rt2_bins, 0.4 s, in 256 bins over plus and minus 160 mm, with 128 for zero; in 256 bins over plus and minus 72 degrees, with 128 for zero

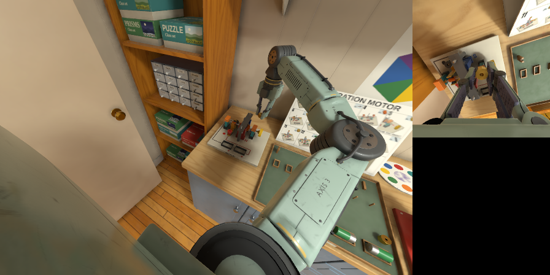R 835 97 162, -1 0 -100, -32 -95 1, 23. Base. Camera 225 42 562, 59 36 -72, 52 -85 0

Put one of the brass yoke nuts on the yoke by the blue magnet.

0 149 167 125 128 128 166 227 128 128 128
